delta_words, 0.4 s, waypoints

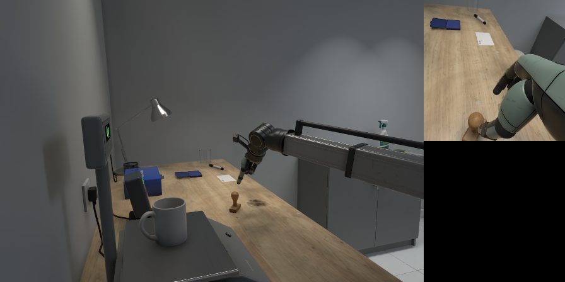R 102 317 1061, -38 92 10, 26 0 97, 34, tips 15 13 125, 15 80 125, 6 43 74, -10 40 66. Camera 449, -1 16 99, 100 3 0

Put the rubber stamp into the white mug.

R left 18 down 51 away 4 tipaway 0 close 1t500502500i500499500m500500500r500500501
